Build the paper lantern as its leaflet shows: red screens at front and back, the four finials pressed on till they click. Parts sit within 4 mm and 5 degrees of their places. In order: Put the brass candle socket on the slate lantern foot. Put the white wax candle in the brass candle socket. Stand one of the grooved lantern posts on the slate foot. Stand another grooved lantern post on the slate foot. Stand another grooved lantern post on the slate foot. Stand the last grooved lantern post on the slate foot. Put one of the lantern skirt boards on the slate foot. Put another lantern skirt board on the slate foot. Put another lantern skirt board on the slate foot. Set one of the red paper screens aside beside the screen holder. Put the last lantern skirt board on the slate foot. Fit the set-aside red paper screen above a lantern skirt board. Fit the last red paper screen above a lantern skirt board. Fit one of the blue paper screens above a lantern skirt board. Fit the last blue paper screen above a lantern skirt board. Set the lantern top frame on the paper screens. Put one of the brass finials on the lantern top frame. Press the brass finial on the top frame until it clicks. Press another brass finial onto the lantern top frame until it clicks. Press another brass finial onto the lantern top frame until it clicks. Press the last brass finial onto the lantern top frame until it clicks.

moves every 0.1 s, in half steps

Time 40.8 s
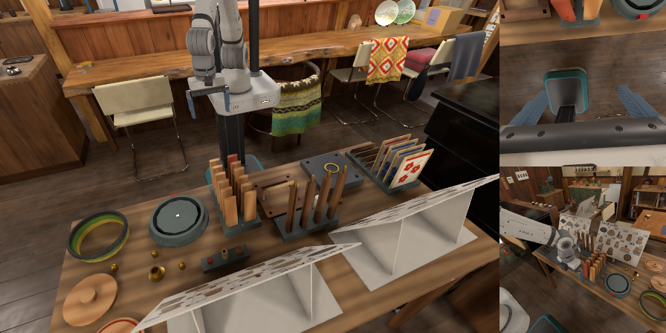C542 R466608440500600501406500465110e478498515

hold
B502500498
B509500494
B517500488
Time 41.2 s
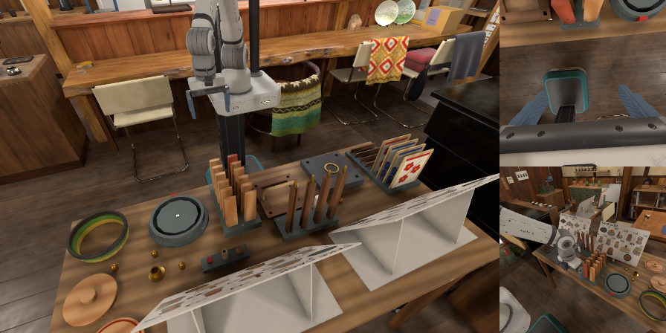C542 R467608438500600500406500466110e479497514

B525499479
R499502497 B532499471
B539499466
B544498460
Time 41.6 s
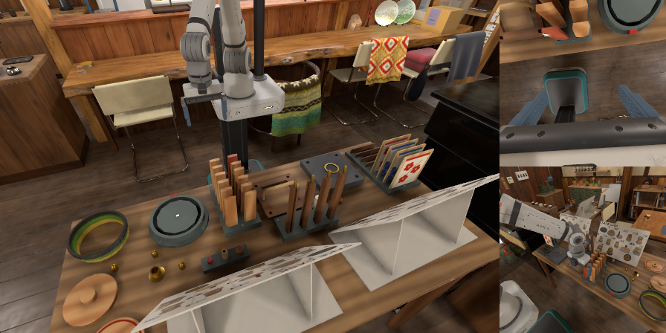C542 R464608425500600501404500471110e480498501

B548498456
B549497455
B549496454
R499500502 B547495455
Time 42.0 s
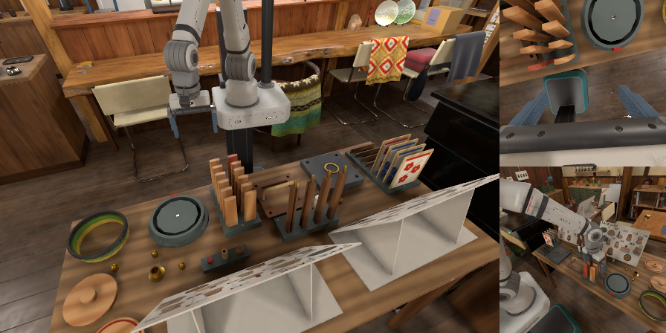C542 R459608409500600501402500480110e482498482

B544494459
B539494467
B534493479
R500500500 B526492489
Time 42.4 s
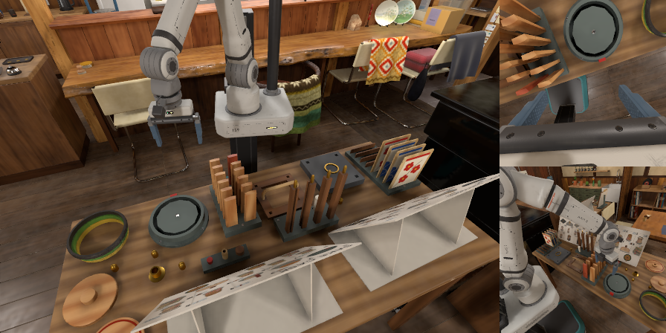C542 R449608397500600501400500491110e480498467

R502498501 B518492499
B510491505
R501498503
hold
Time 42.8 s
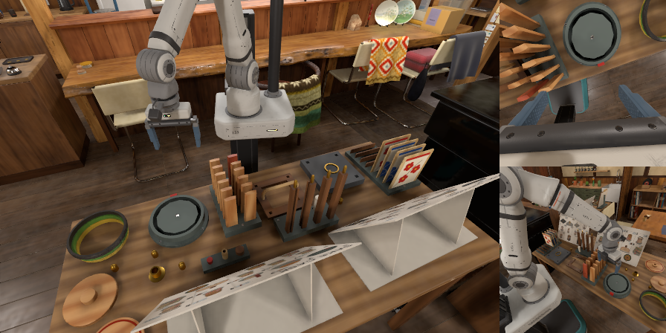C542 R448608393500600501400500492110e480497462

hold
hold
hold
hold
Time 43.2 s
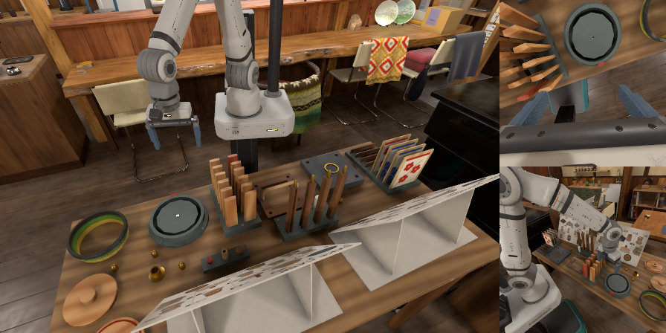C542 R448608393500600501400500492110e480498462

R495500474500500500460 B500500500
R488500442500500500460
R480504409500500500460
R475510382500500500460
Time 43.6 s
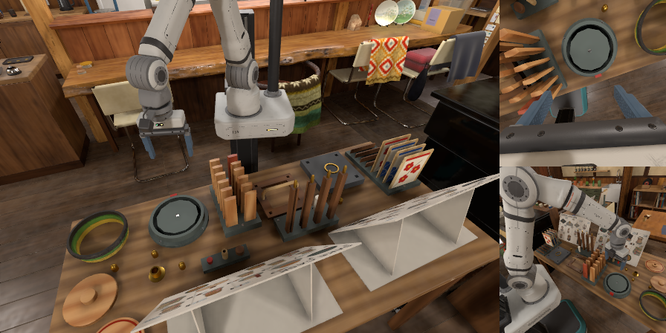C542 R445608379500600501400500492091e477501454

R472516371500500500460
R474522372498500499460
R474532375497500501464
R473544377
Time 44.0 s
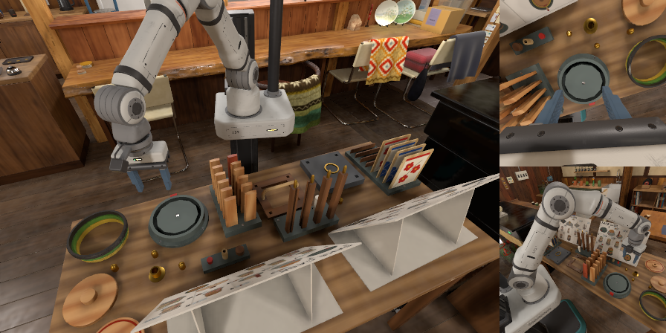C542 R440613355500600501400500492060e471515432

R475562382
R478578393
R481596412
R485610428
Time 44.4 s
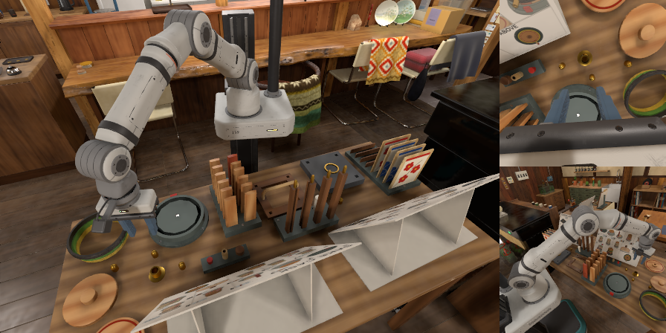C542 R435631330500600501400500492042e465537413

R489618452
R494618471
R496596488
R498570496
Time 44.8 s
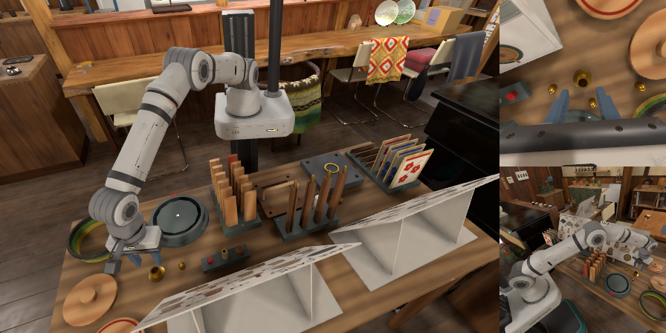C542 R434654325500600501400500492042e463555404

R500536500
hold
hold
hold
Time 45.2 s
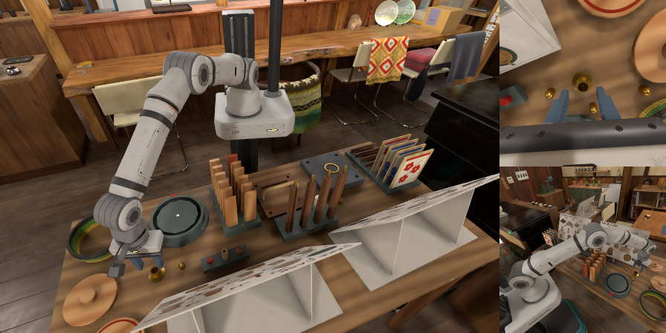C542 R434656325500600500400500492042e462557403

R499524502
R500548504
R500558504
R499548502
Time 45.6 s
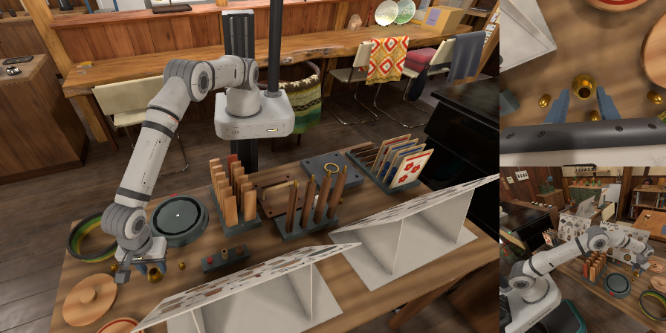C542 R434666325500600500400500492042e462562402

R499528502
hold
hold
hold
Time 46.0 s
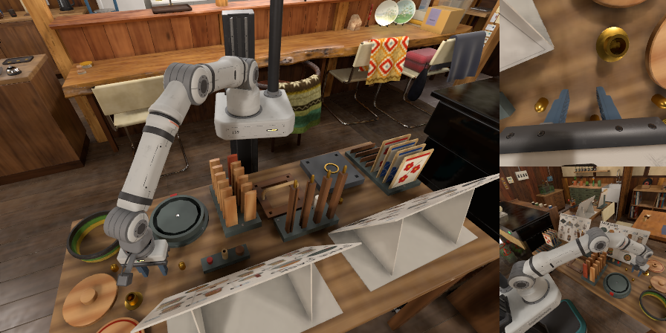C542 R434668325500600500400500492042e461564401

hold
R499482497496500500500
R496464491492500498500
R486456477488500497500
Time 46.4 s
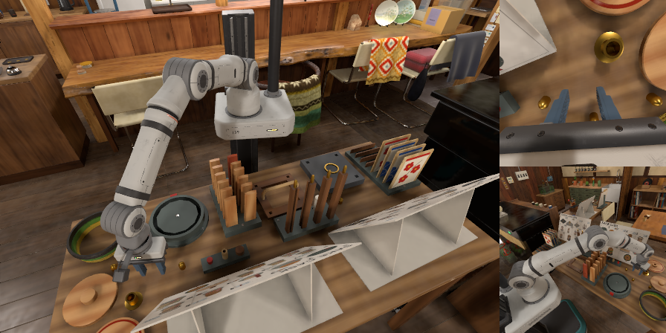C542 R434665324500600497400500492042e461561402

R474462461484500500500
R464474443479500499500
R460484434478500498500
R464492443480500498500
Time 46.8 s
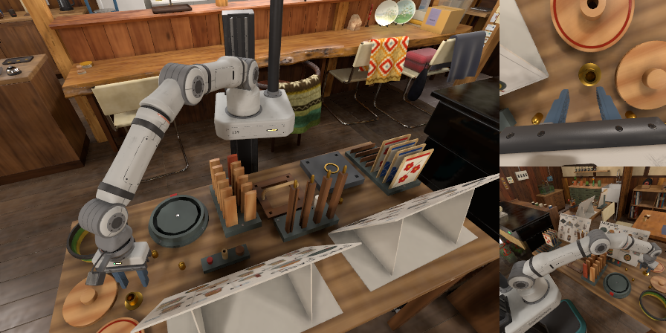C542 R427659313501599484400500492042e458565402

R474496459485500498500
R484498476490500501500
R494498487495500501500
R499500495
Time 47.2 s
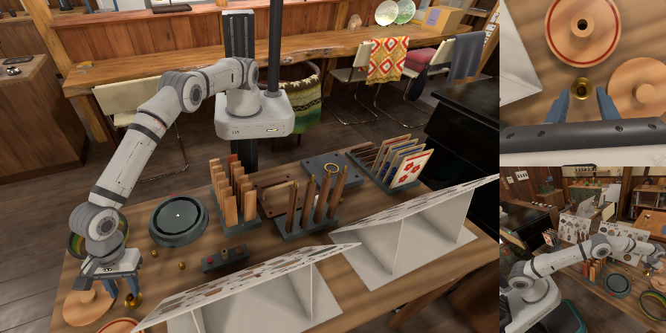C542 R423658307502597476400500492042e456570401

hold
hold
hold
R503518502
R505540503
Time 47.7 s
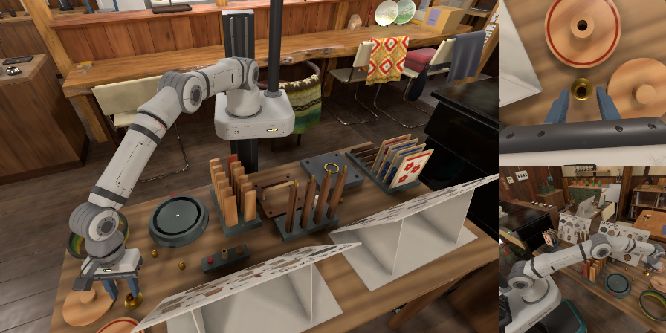C542 R423659307502597476400500492042e456570401

R504550500
R501542498
R500524500
R499508502
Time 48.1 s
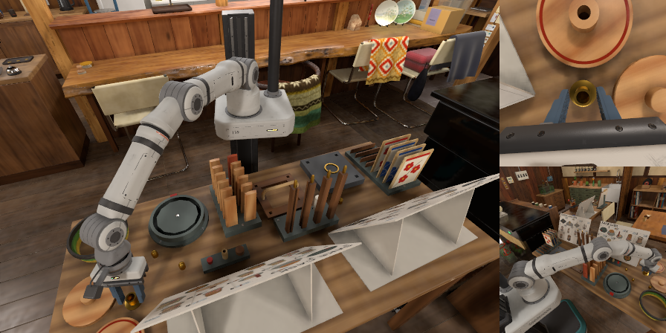C542 R424668307502597476400500492042e456576400

hold
hold
R500500500500500500460
R502500501500500500460
R502500501500500500460
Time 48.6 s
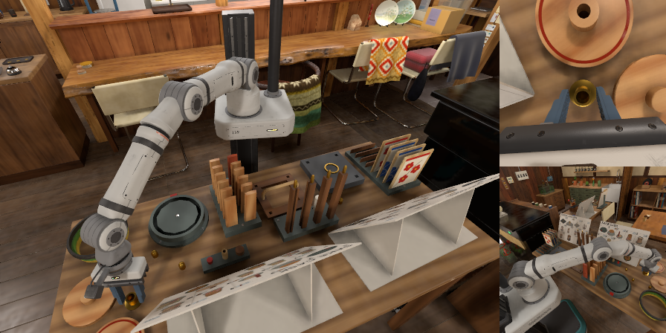C542 R424668307502597476400500492037e456576400

R500498500
R500498500500500500468
hold
R500496500
